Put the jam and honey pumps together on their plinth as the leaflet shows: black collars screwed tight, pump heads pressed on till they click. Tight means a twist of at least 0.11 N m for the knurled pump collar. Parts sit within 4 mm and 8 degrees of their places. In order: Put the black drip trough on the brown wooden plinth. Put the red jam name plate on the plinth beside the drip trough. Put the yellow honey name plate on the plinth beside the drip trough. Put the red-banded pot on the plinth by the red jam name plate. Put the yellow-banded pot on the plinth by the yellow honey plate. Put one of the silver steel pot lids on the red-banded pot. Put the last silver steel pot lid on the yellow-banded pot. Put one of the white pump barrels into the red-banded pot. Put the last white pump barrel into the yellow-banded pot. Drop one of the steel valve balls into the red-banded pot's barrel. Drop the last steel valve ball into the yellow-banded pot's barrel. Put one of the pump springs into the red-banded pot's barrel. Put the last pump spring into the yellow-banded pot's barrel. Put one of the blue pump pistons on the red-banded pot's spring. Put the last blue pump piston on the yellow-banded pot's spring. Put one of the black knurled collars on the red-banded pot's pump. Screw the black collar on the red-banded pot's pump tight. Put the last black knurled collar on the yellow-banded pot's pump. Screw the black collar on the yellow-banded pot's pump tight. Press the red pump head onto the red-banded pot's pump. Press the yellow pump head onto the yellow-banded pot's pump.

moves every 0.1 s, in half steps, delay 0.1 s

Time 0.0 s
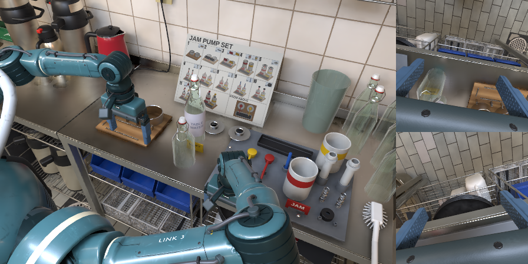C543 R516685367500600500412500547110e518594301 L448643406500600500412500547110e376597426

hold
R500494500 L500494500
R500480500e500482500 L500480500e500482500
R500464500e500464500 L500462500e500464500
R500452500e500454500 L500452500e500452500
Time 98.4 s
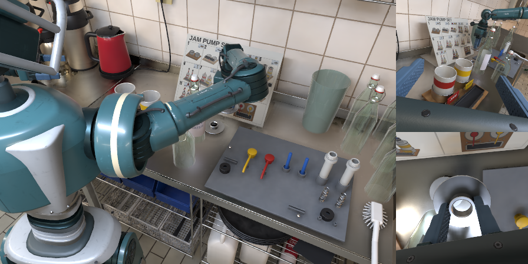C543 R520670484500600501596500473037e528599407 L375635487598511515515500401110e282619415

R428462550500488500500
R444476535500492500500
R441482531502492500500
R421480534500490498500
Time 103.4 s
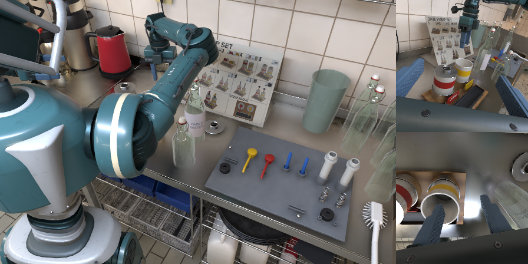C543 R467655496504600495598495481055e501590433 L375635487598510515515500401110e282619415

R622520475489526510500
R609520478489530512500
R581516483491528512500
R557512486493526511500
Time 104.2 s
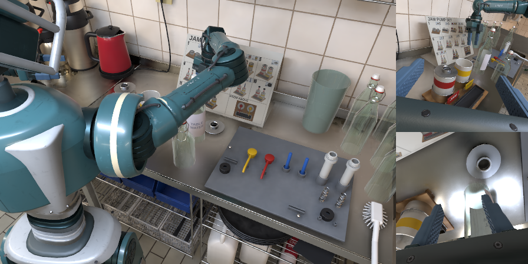C543 R503664487484598487578505438058e519597420 L375635487598511515515500401110e282619415

R537550476497530495500
R536566472496528493500
R525574473497520495500
R513570481499512498500
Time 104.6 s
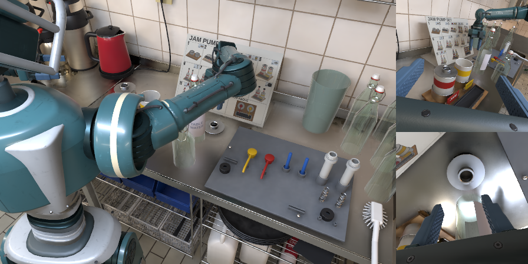C543 R510675483485598488565501424058e522601416 L375635487598511515515500401110e282619415

R502544490
hold
hold
hold
R500524500
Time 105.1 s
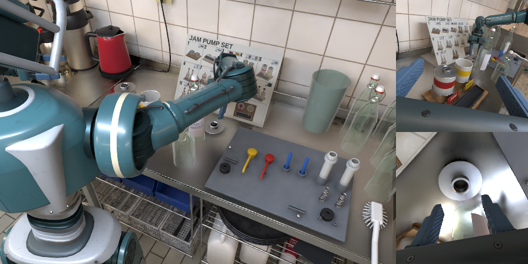C543 R510683481485598488563501422058e523604415 L375635487598511515515500401110e282619415

R500548500
R500556500
R500548502500500498500
R500542500
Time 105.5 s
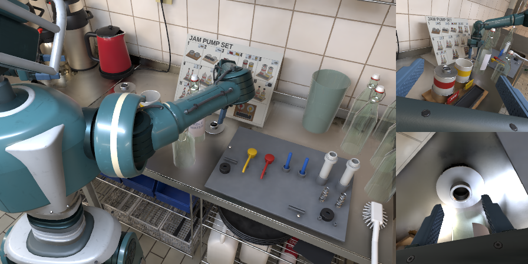C543 R510692481484598488563501422058e522609417 L375635487598511515515500401110e282619415

R502536500
R500524500
R500508500
hold
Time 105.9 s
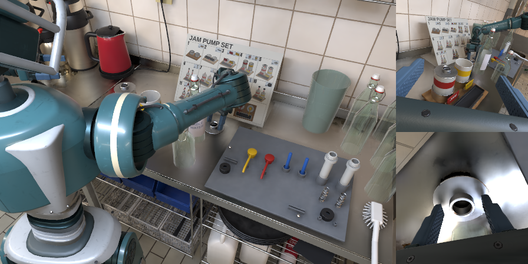C543 R510698481485598488563500423058e521612418 L375635487598511515515500401110e282619415

R500498500500500500460
R500500500500500500460
R500500500500500500460
R500500500500500500460
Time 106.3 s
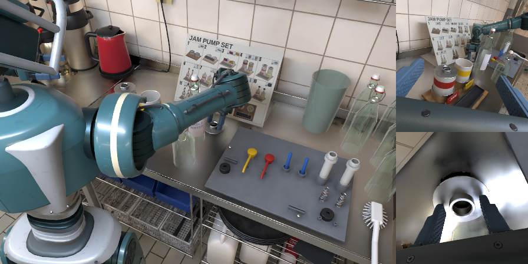C543 R510698481485598488563500423043e521612418 L375635487598511515515500401110e282619415

R500500500500500500462
hold
hold
hold
R500472500500502500500
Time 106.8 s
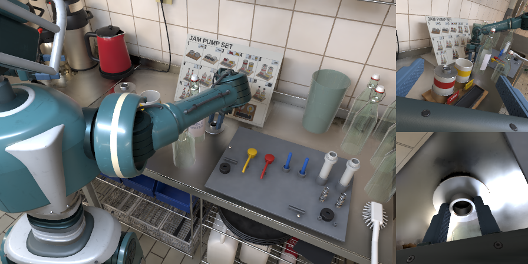C543 R510698481485598488563500423037e521612418 L375635487598511515515500401110e282619415

R500438502500508502500
R501402511502526507500e518452476
R497386520503540511500e518452478
R480390530502520507500e501454496
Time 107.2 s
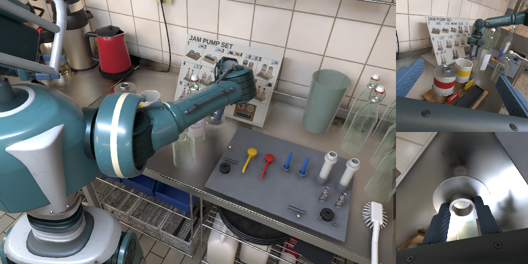C543 R510680483480598493549504413037e524604414 L375635487598510515515500401110e282619415

R462408536502490500500
R457434532501476496500
R461456525501472494500
R449460524502458492500
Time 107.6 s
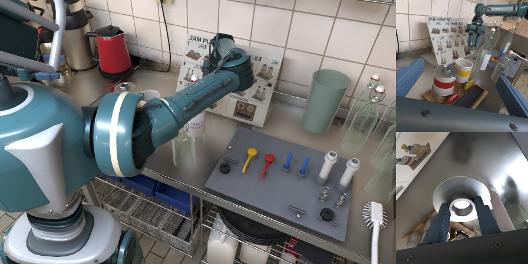C543 R503665489483598492559504419037e520597419 L375635487598510515515500401110e282619415

R427454527504442493500
R412462523503436495500
R410476514502440499500
R426490506500452500500
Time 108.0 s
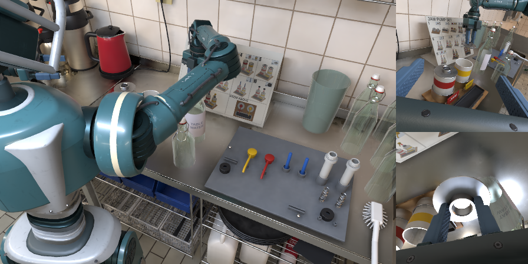C543 R486658493491599488587502451037e511594427 L375635487598510515515500401110e282619415

R438498501500462502500
R424502498500458502500
R404502497498450501500e451496531
R408502496498458500500e449494532
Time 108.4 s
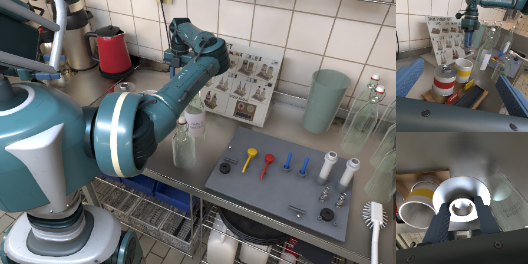C543 R470658493495599485598502482037e503593433 L375635487598511515515500401110e282619415

R427504496498474500500e459496523
R436506492498482500500
R434510492497486497500
R432516491497490497500
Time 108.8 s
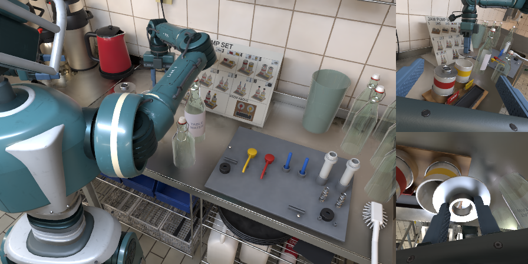C543 R455659491499598482600500498037e494593437 L375635487598511515515500401110e282619415

R438520493499494498500
R463514493
hold
hold
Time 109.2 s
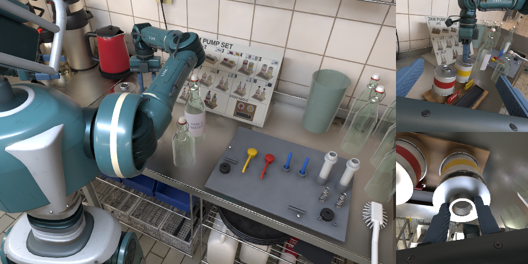C543 R446662490501598481600499501037e490594439 L375635487598511515515500401110e282619415

hold
R501510504
R502520507
R503524505
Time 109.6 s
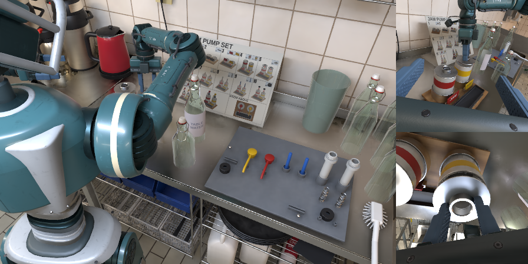C543 R446664490501598481600499501037e489596440 L375635487598511515515500401110e282619415

R501520502
hold
hold
hold
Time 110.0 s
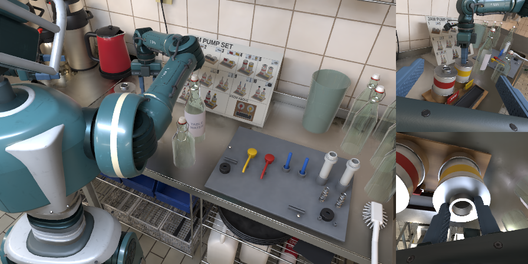C543 R446667491501598481600499501037e489597440 L375635487598511515515500401110e282619415

hold
R500502498500500500515
hold
hold
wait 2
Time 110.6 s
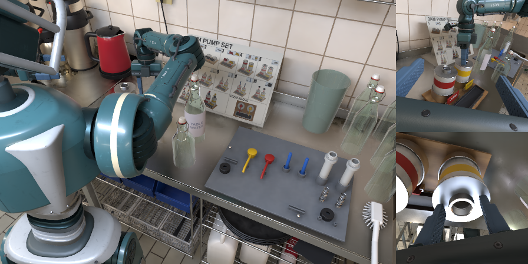C543 R447667491501598481600499501052e489597440 L375635487598511515515500401110e282619415

hold
R502468500
R506436501502502500500
R532414502502506500500
R564416500504512501500
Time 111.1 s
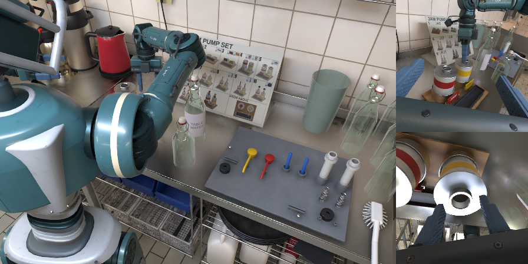C543 R448658491501598482600499500052e492592438 L375635487598511515515500401110e282619415

R601436499506518501500
R627462497506522501500
R640480494506526501500e577492447
R639488488506526501500e572492444
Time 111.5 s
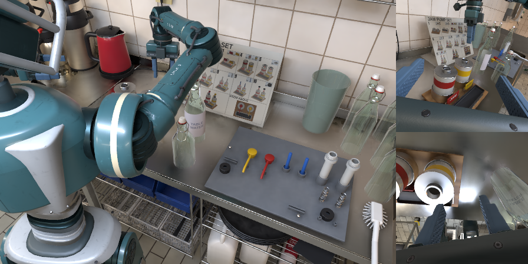C543 R470646491497599486599501486052e507587428 L375635487598511515515500401110e282619415

R636492474506526500500
R635500464505526497500
R627506455503526497500
R613510452500524498500
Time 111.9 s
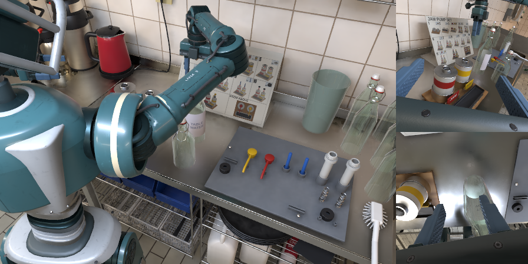C543 R499645486496600491594501467052e521588415 L375635487598510515515500401110e282619415

R583510459500518498500
R560508466500514498503
R566510461500516498500
R587514448500520498500
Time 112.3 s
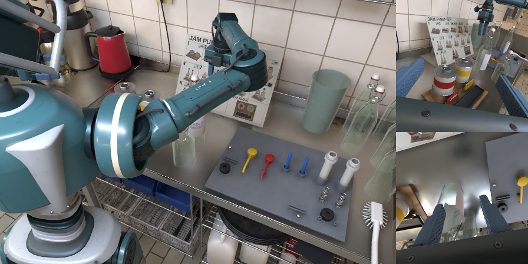C543 R516647477495600493589501455055e529591404 L375635487598511515515500401110e282619415

R605518436501526496500
R613518429503530497500
R614516425503534497500
R607514428503534497500
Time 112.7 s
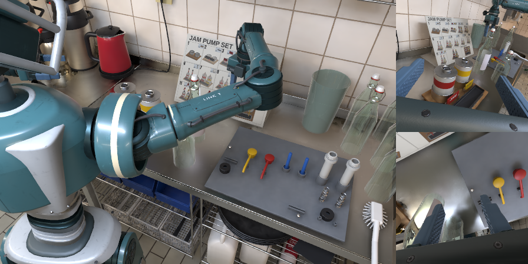C543 R535650466496600495580500441055e535595392 L375635487598511515515500401110e282619415

R584510443503528497500
R562508458502520499500
R560506459502520499500
R573508446501526496500
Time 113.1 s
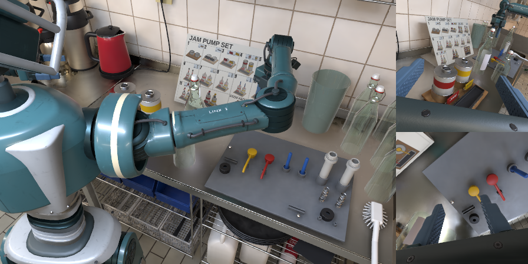C543 R555652453497600499565501424055e539600379 L375635487598511515515500401110e282619415

R590508430501532494500
R599506418503534495503
R596502415503532497500
R584500422500528498500
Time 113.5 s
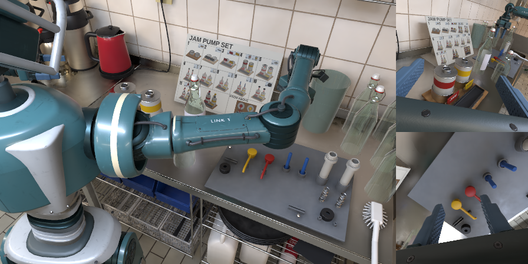C543 R575653438500600502546502411055e540605369 L375635487598511515515500401110e282619415

R563498439499520498500
R547498452499514498500
R553500443499516498500
R564504427499518498500
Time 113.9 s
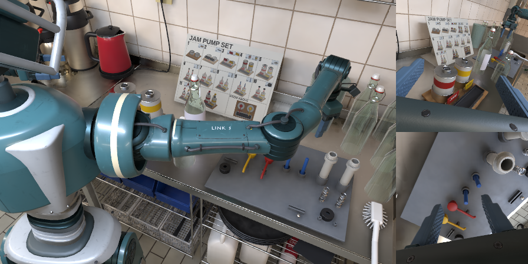C543 R588653426501600502533501406058e540606366 L375635487598511515515500401110e282619415

R562510425499516498500
R548514440500510498500
R527510466
hold
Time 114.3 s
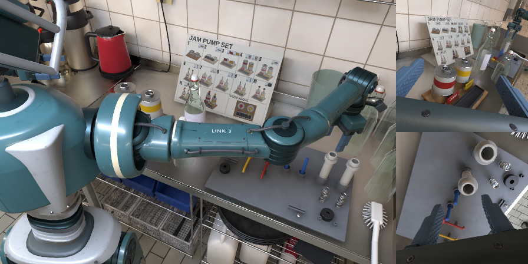C543 R600655412502600501524501403058e540607364 L375635487598511515515500401110e282619415

R500500500
hold
R500504500498500500500
R502524500
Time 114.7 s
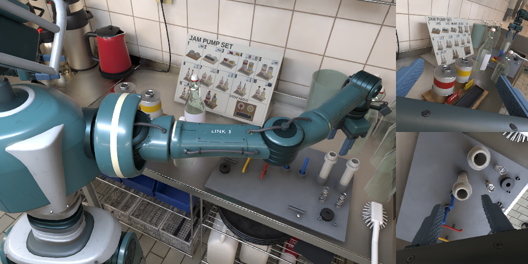C543 R600655411502600501524501403058e540607364 L375635487598511515515500401110e282619415

R503544503499500498500
R502550500
R502544500
R502540500
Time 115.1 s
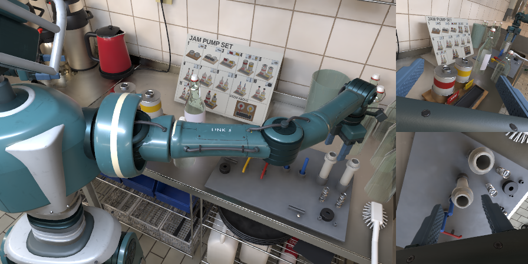C543 R601664412503600500524499403058e540607364 L375635487598511515515500401110e282619415

R500534500
R500520500
hold
R500500500
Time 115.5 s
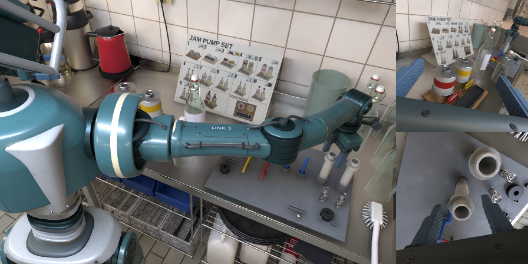C543 R601670412503600500524500403058e540607365 L375635487598511515515500401110e282619415

R500500500498500500460
R500500500498502500460
R500500500500500500460
R500500500500500500460
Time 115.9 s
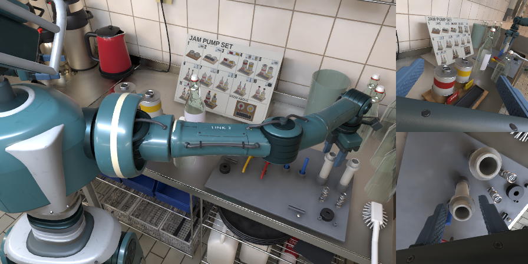C543 R601670412503600499524499403041e540607365 L375635487598511515515500401110e282619415

R500500500500500500463
hold
hold
hold
R500470500
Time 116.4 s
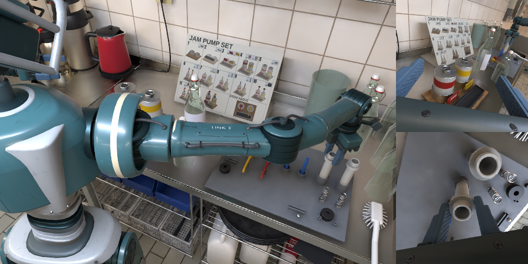C543 R601670412503600500524499403036e540607365 L375635487598511515515500401110e282619415

R495438503502498500500
R485414517502486499500
R471408534506472493500
R445424563513450489500
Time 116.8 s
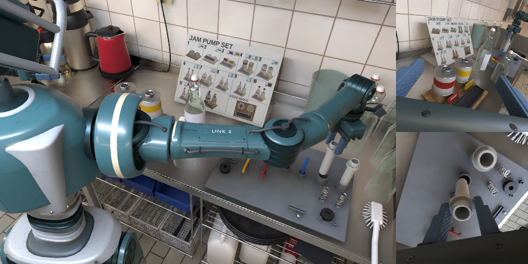C543 R598653415506600502533500406036e539607362 L375635487598511515515500401110e282619415

R418446587518432486500
R402466601517434490500
R396478604514448495500
R392486603508460500500
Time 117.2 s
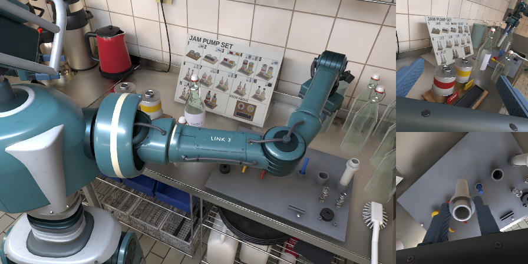C543 R579645434510598517570505429036e539608359 L375635487598511515515500401110e282619415

R391490598503470503500
R397496590501478504500
R410498578499484506500
R429500561497488503500
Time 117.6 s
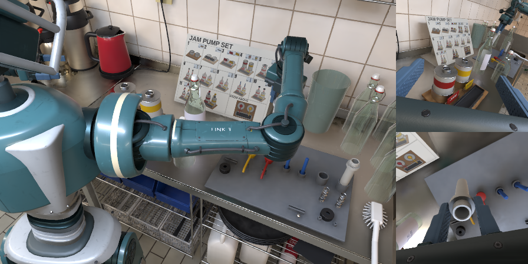C543 R557644452504598518581507442036e540604369 L375635487598511515515500401110e282619415

R443500547497492503500e496480540
R433498555497492503500e494476548
R412496571498490501500e490472564
R393496580498488500500e485474577
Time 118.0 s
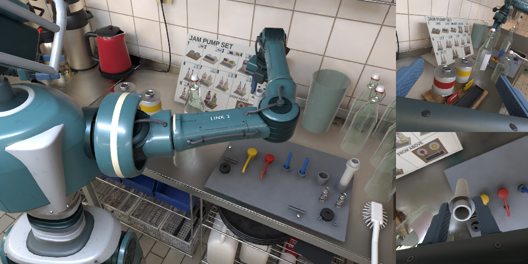C543 R542644464501599516585507448036e539600380 L375635487598511515515500401110e282619415

R385494580498488500500e478468579
R380490577498488500500
R377486572500488498500
R377486562501488496500
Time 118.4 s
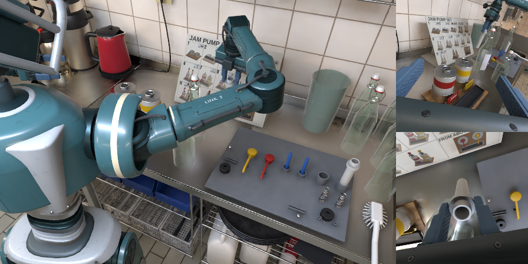C543 R517642480501599515589506455036e533593397 L375635487598511515515500401110e282619415

R385484554503490495500
R410486539503494495500
R432490526503496497500
R430488524503494497500
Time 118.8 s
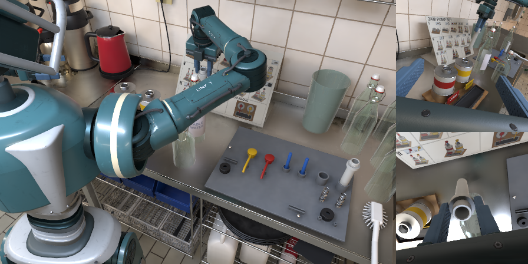C543 R496640488504598517592503460036e526590409 L375635487598511515515500401110e282619415

R410484531503490495500
R385480537501486494500e441474562
R371478538499484496500e425470570
R363476536497478497500e415474569
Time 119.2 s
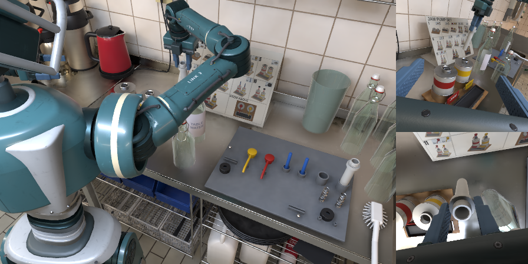C543 R474636495506598518595500469036e514585422 L375635487598511515515500401110e282619415

R367478530494474500500e409484566
R385484523493474502500
R407488516491478502500
R420490513491480502500
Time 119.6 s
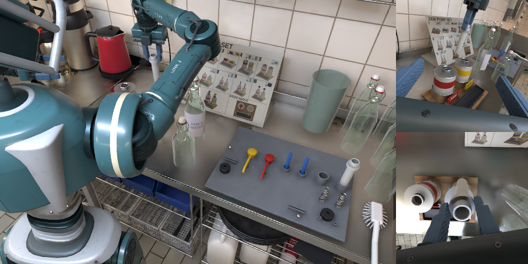C543 R449633500503599513599499486036e496583434 L375635487598511515515500401110e282619415

R421490511491478502500
R406492513489474501500
R391496516487472501500
R397504515490478500500
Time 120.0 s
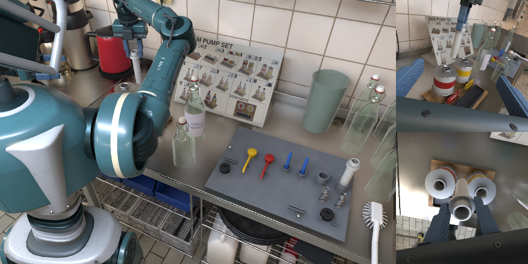C543 R430631502501600505600499504036e477584441 L375635487598511515515500401110e282619415

R421510511494488500500
R459508506
R487504503500498500500
hold
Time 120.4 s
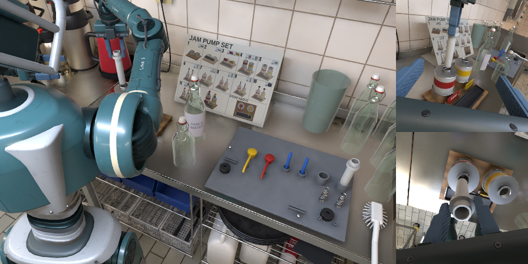C543 R419633504501600502600499509036e464586443 L375635487598511515515500401110e282619415

R502500500
hold
hold
hold
R502500500
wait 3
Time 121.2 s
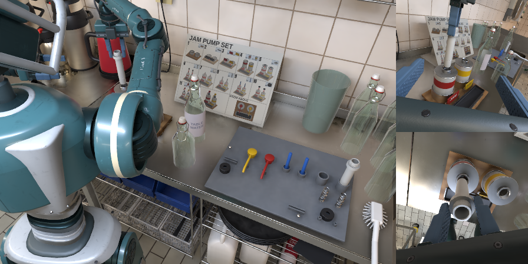C543 R419633504501600502600499510036e465586443 L375635487598511515515500401110e282619415

R500508500502502500500
R502518500
R502524500
R500526500500500498500
R500542500
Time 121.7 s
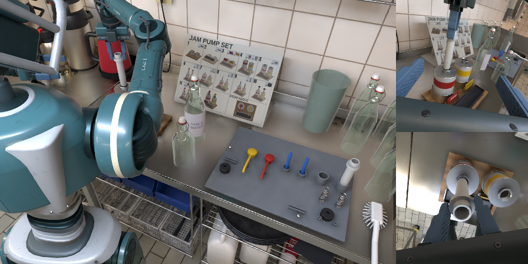C543 R419636504501600503600499509036e466588443 L375635487598511515515500401110e282619415

R500560500
R502570500
R500572500
R500572500
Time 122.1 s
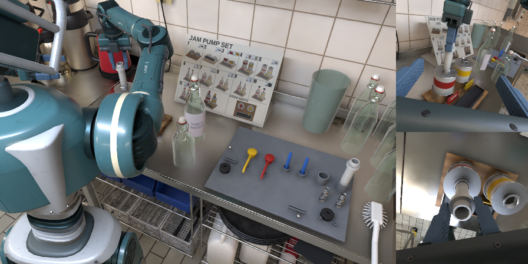C543 R419649504501600503600499509036e468594444 L375635487598511515515500401110e282619415

R500570500
R500558500
R500544500
R500522500
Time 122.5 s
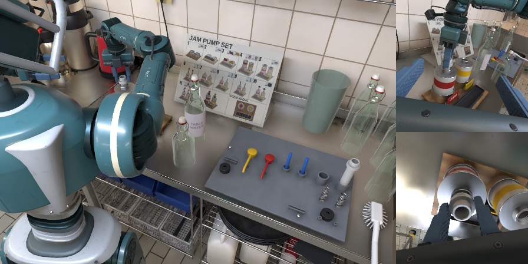C543 R419662504501600503600499509036e468601445 L375635487598511515515500401110e282619415

hold
hold
R500504500500502500516
hold
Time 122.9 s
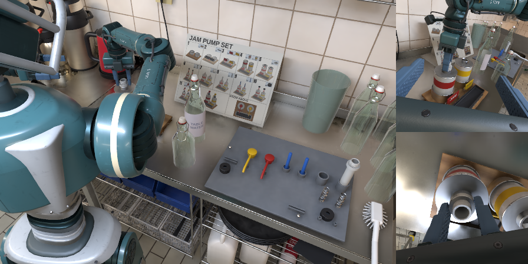C543 R419664504501600503600499509036e468601445 L375635487598511515515500401110e282619415

hold
hold
hold
hold
hold
